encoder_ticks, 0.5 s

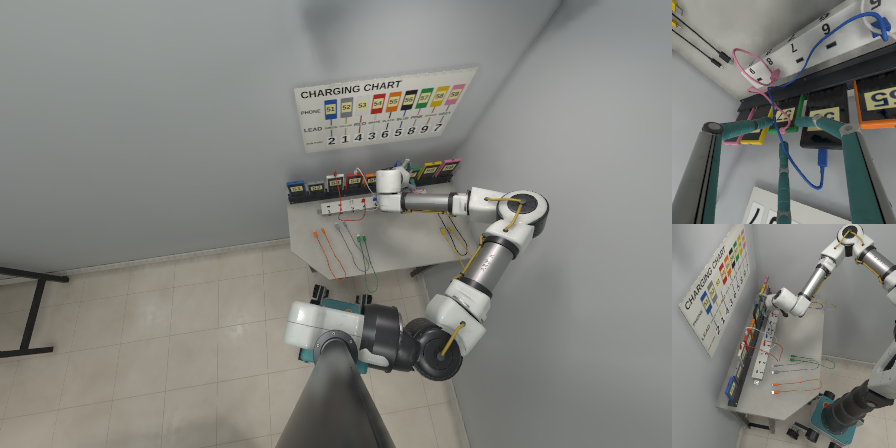R joints 101 32 -125 116 45 -82 45, 662 -175 155, 59 -34 -73, 59 80 11, 39, tips 0 -26 200, 22 13 200, -22 13 200. Torso joints 428. Base. Camera 39 4 1077, 35 7 -93, 20 -98 0
3201,2416,625,3369,2563,1117,2563,39,0,-26,200,22,13,200,-22,13,200,428,0,0,2048

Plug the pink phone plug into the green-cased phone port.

3182,2417,630,3355,2543,1115,2568,39,0,-26,200,22,13,200,-22,13,200,429,0,0,2048
